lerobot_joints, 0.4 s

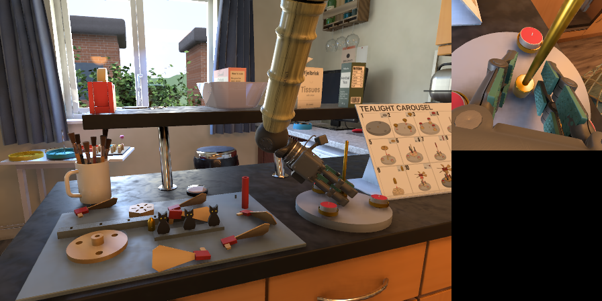R joints 127 22 -25 100 147 68 156, 458 -650 56, -78 -20 -59, -25 97 0, 36. Torso joints 710. Base. Camera 390 101 311, 47 -86 -21, -88 -48 0
{"j1.pos": 127.2, "j2.pos": 21.8, "j3.pos": -25.2, "j4.pos": 99.8, "j5.pos": 147.3, "j6.pos": 68.4, "j7.pos": 155.5, "grip.pos": 32, "t1.pos": 710.3, "forward.pos": 0.0, "left.pos": 0.0, "turn_left.pos": 0.0}

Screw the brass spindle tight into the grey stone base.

{"j1.pos": 127.6, "j2.pos": 9.8, "j3.pos": -27.5, "j4.pos": 114.9, "j5.pos": 123.2, "j6.pos": 45.2, "j7.pos": 155.5, "grip.pos": 32, "t1.pos": 710.2, "forward.pos": 0.0, "left.pos": 0.0, "turn_left.pos": 0.0}
